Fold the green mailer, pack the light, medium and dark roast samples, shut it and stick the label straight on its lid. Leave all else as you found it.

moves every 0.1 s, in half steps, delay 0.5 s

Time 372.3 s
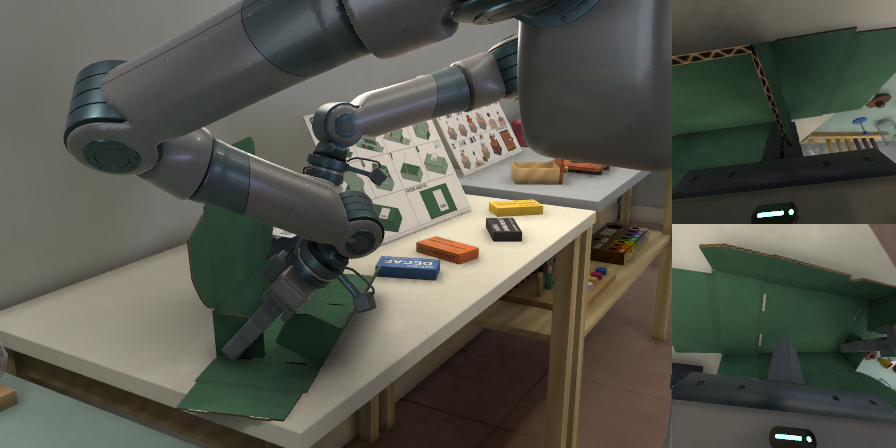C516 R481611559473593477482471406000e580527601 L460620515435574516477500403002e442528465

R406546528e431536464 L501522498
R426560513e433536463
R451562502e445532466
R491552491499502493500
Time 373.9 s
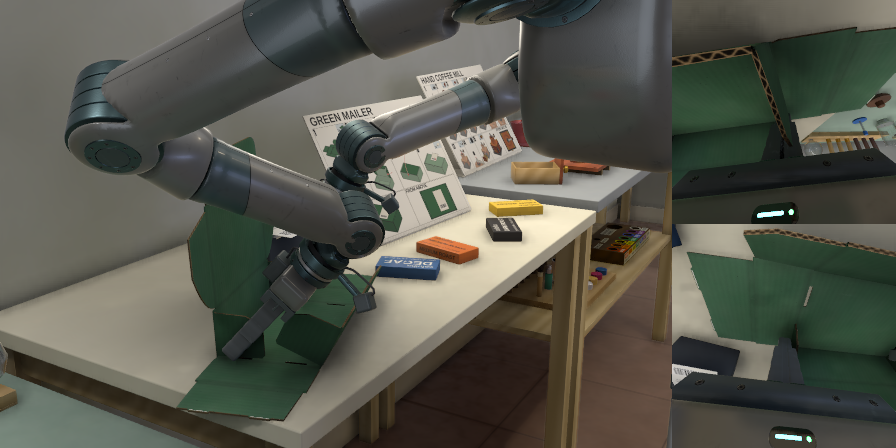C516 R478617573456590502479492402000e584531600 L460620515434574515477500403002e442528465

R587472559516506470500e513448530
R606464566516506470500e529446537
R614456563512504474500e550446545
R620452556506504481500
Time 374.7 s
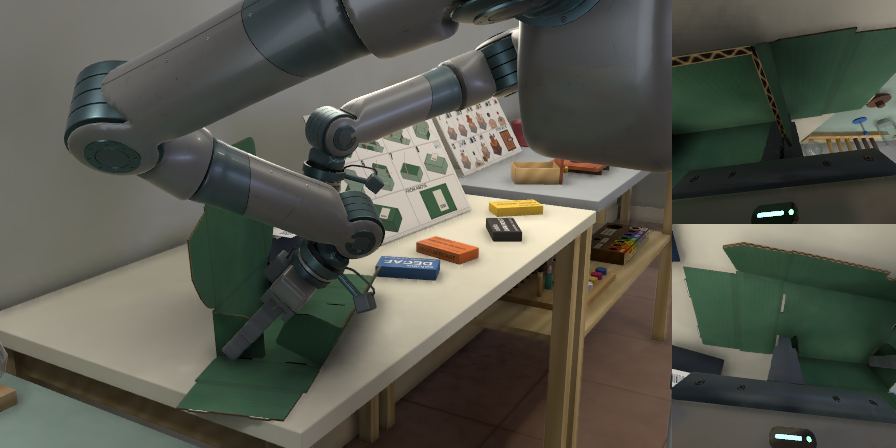C516 R483614567478597501478496403000e574525598 L460620515434574516477500403002e442528465

R621498489496500480500e564486518
R590532481e541510505
R544566480498500495500e519538493
R484578491503500512500e499548487
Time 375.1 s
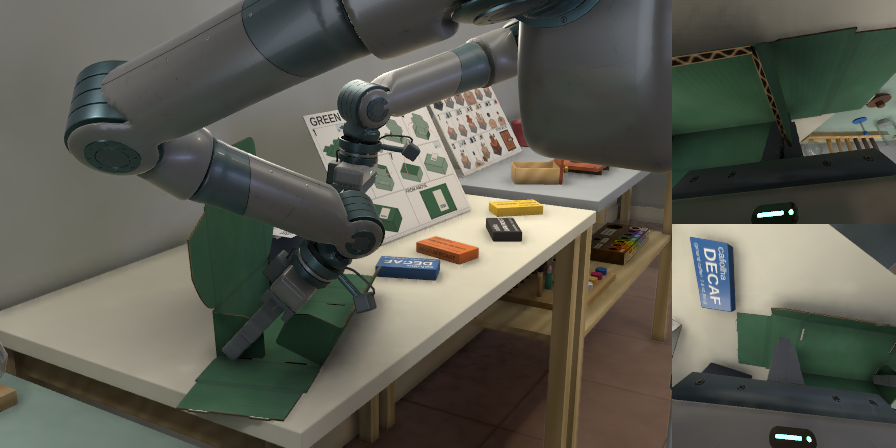C516 R501606575486599503476500403000e587517607 L460620515434574516477500403002e442528465

R431562502507500529500
R394538507510500542500
R370520505508500550500
R373512476500498539500
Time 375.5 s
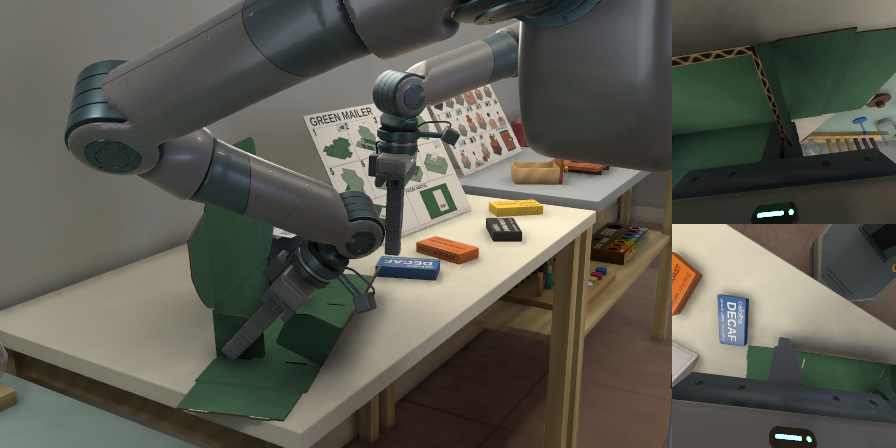C516 R524604576497600501477500403000e599514610 L460620515434574515477500403002e442528465

R393510436486496520500
R432514403476494494500e417518469
R468512387470494473500e407508467
R503508392472496465500e415500470
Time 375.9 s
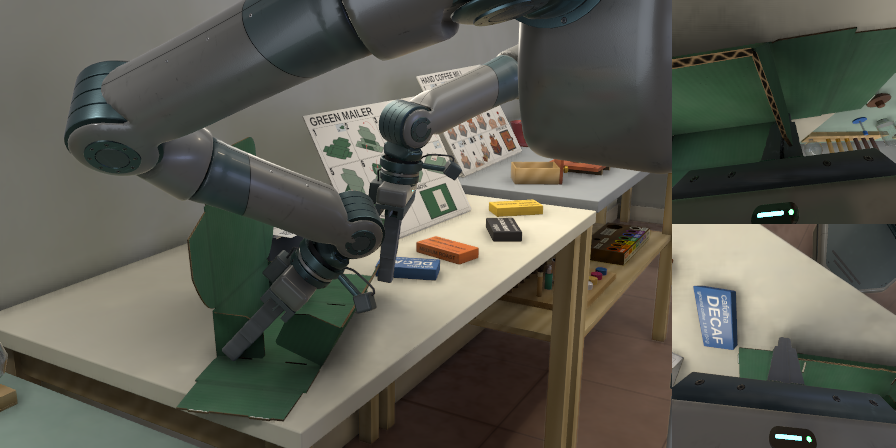C516 R519615575487599503476500403000e599522608 L460620515434574515477500403002e442528465

R524506417479498464500
R523492453489494471500
R507472485498488479500
R489448510508478488500
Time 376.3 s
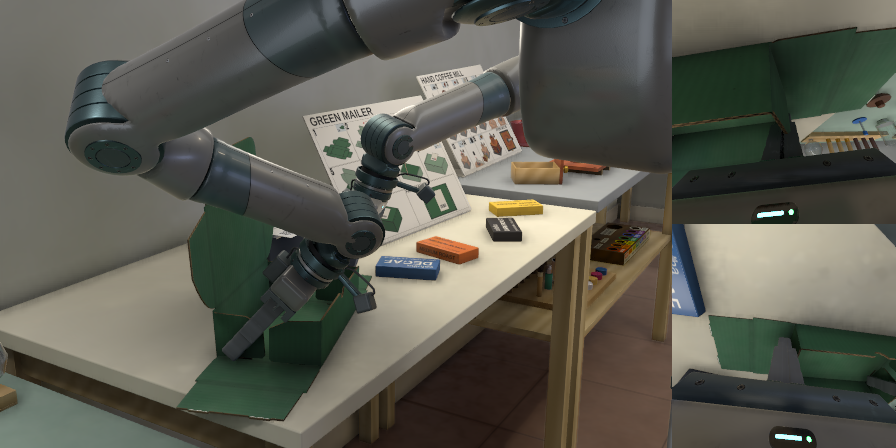C516 R498618568471596499478492403000e591528603 L460620515434574515477500403002e442528465

R479428523515466491500
R481420533522458495500
R486422535528452497500
R494434532527454499500
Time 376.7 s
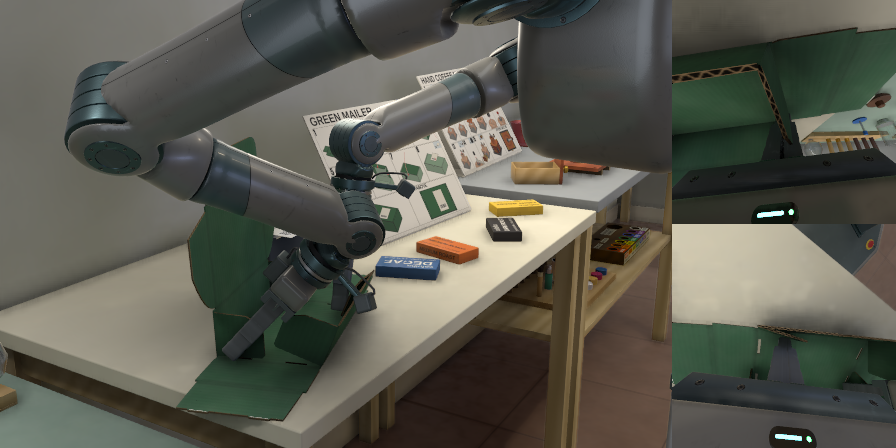C516 R499619552490598485478483404000e578528599 L460620515434574516477500403002e442528465

R498446528524460500500e475442502
R498462519518472499500
R500478511
hold
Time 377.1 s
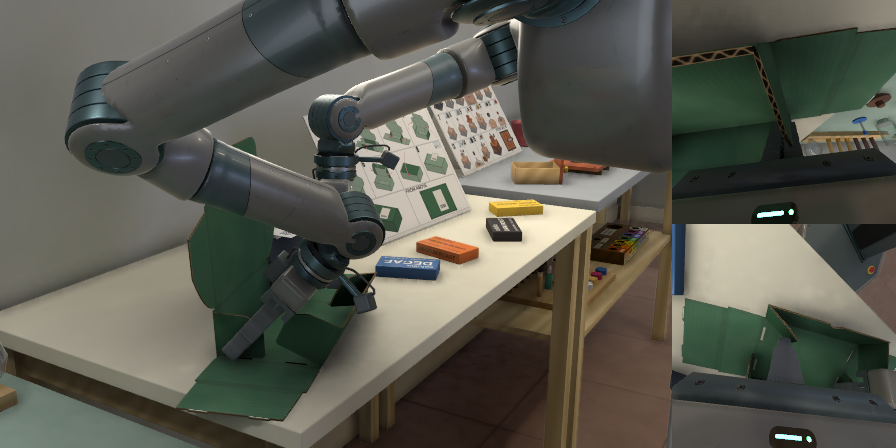C516 R497608555498600491494491401000e571520599 L460620515434574516477500403002e442528465

R501498503500498500500
hold
hold
hold
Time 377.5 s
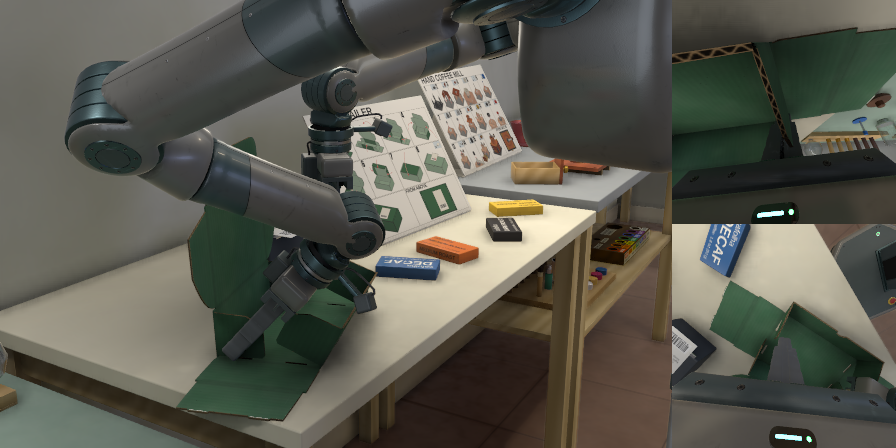C516 R496599560498600504517505402000e567509600 L460620515434574516477500403002e442528465

R503500499502488501540
R507502499504474502540
R512502499505460502540
R514502498505450504540
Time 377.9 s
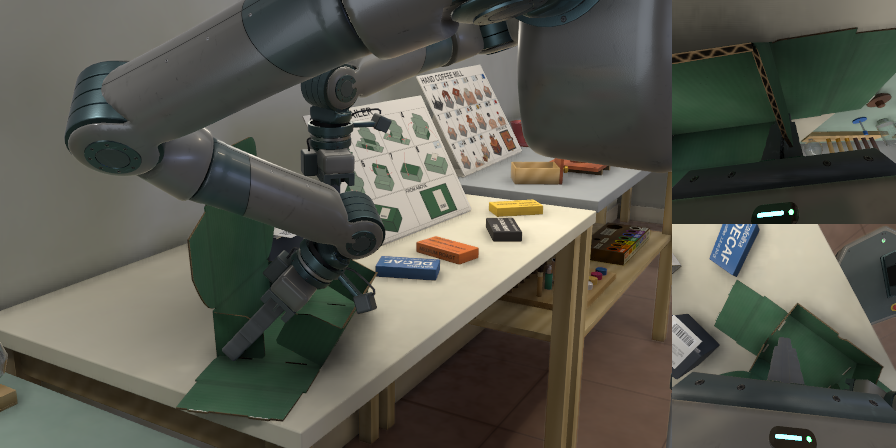C516 R496597561498600507521507403000e566508600 L460620515434574516477500403002e442528465

R516502498505442504540
R518502499506440505540
R518502499506438505534
R519506497506440505500e518482513
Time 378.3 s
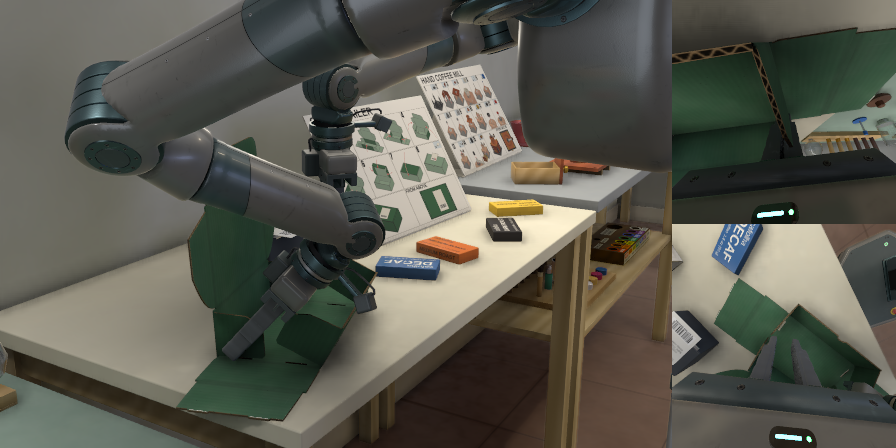C516 R496597561498600508527508404041e567508600 L460620515434574516477500403002e442528465

R515522496506444505500e517494510
R514544498505452502500
R510560498504468502500
R503564499
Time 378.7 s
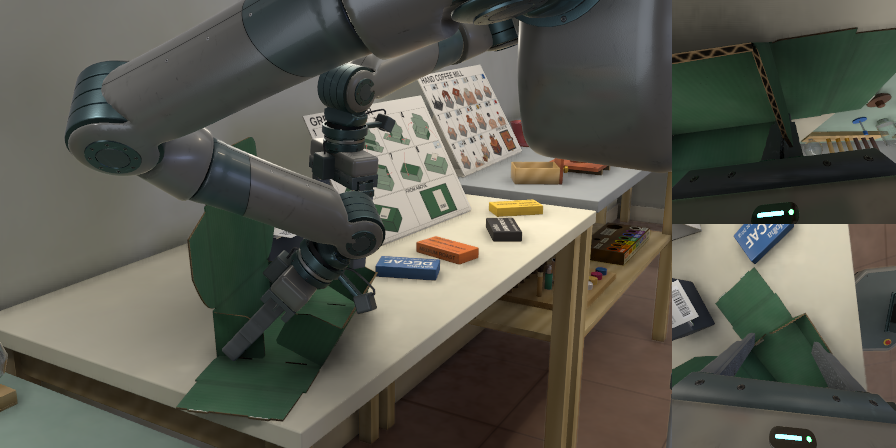C516 R499598560493599509552511415107e570507602 L460620515434574516477500403002e442528465

R493548501
R480522504
R475500506
R471488507
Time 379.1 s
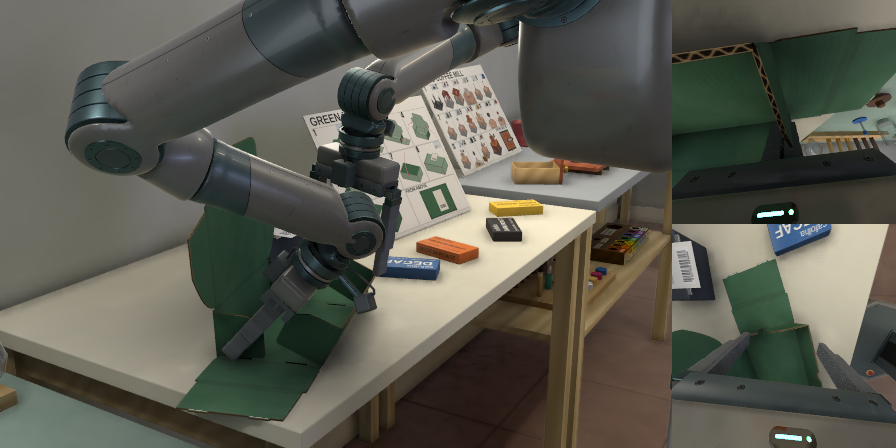C516 R502601560486599510580517442126e573506604 L460620515434574516477500403002e442528465

R470486508
R468488508
R468490508
R469496506 L501520498
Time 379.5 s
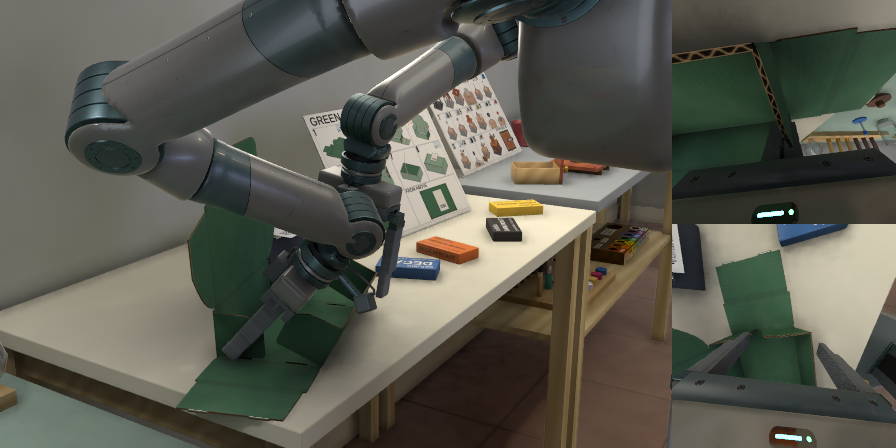C516 R501610560485598509583517448126e572511602 L460620515434574516477500403002e442528465

R480512504 L501514498
R493528501 L501508498
R500528500 L501506498
R503526499
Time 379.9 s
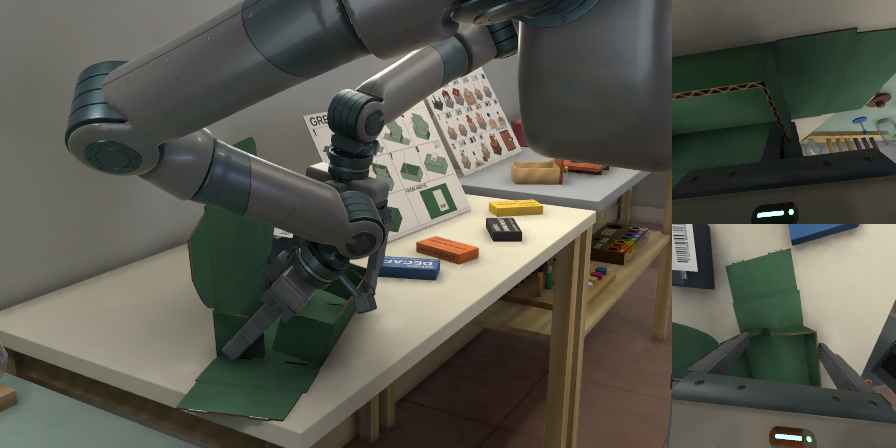C516 R496608561485598509583517448126e570510601 L460620515434574516477500403002e442528465

hold
hold
L516496494497500488540
L532486488493502471540
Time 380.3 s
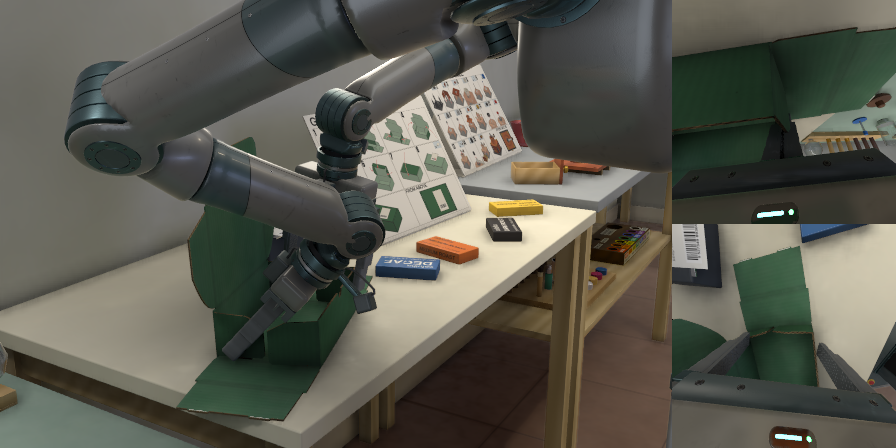C516 R492608562485598510583518447126e568510600 L460620515434574516477500403002e442528465

L549484483489502451535e464454458
L552482482487502441500e461444450
L554488483485500441500
L548492486488500449500
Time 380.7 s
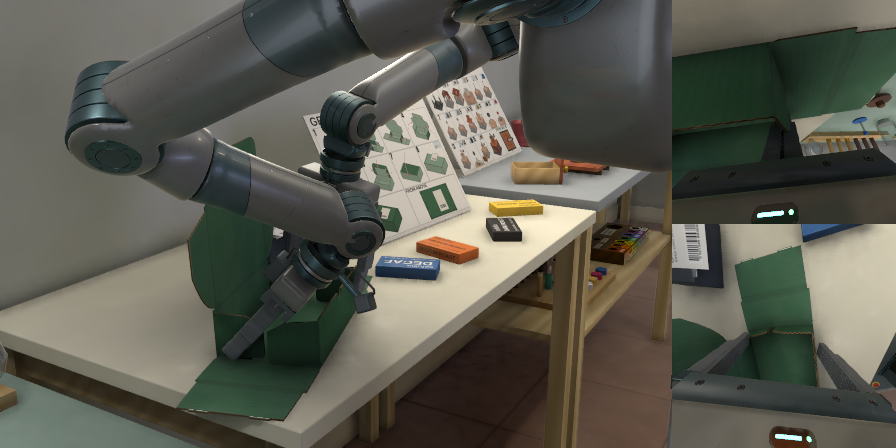C516 R492609562483598511583521448127e568511600 L460620515434574516477500403002e442528465

L532496492491500465500
hold
hold
L501500498
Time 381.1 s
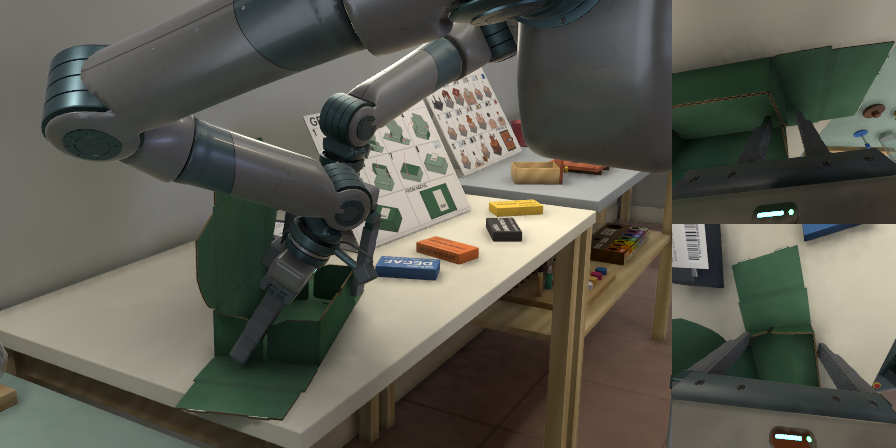C516 R492609563482598511583521448127e568511600 L465618513449585513476500403046e437522459

hold
hold
L500500500500500500460
L500500500500500500460
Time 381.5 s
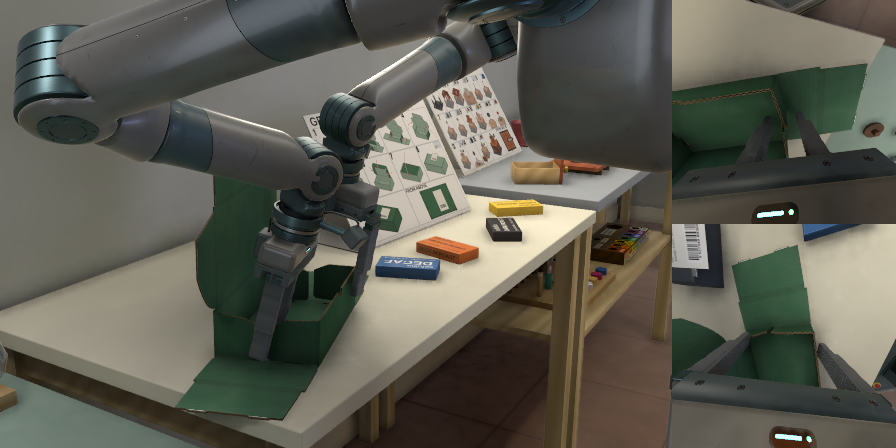C516 R492609563482598511583521448127e568511600 L473617511474596507476500403046e433518453

L500500500500500500472
hold
hold
hold
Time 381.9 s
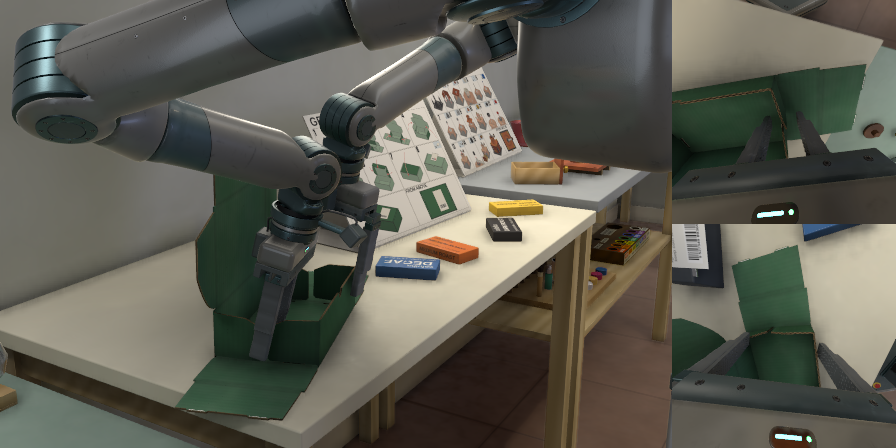C516 R492609563482598511583521448127e568511600 L473617510475597506476500403043e433518453

R507512499
R507504499 L502502501
R507492499 L502504501
R509480500
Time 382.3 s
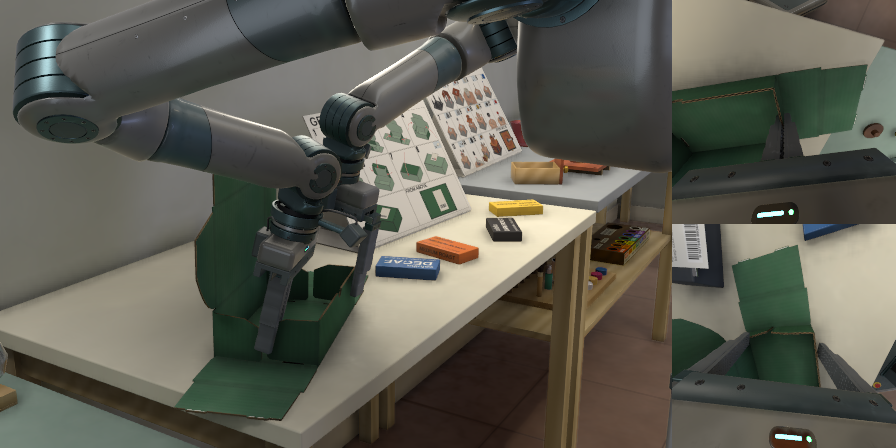C516 R491609563482598511583521448127e568511600 L473616511475597506477500403002e433518453

R510460498
R511438496e500458509
R508440497e502458510
R507460499
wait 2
